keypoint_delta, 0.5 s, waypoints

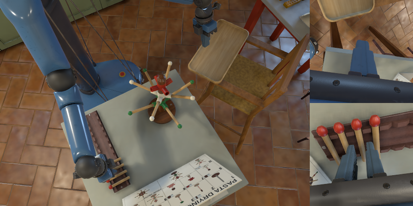R -207 1010 116, 16 98 8, -46 0 89, 20. L 201 881 642, 19 95 -23, 58 -30 -76, 0. Base. Camera 1859, -3 93 38, 100 3 0

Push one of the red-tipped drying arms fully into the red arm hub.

R499527499495499509505499490 L500500499500501501500501501 B500499500
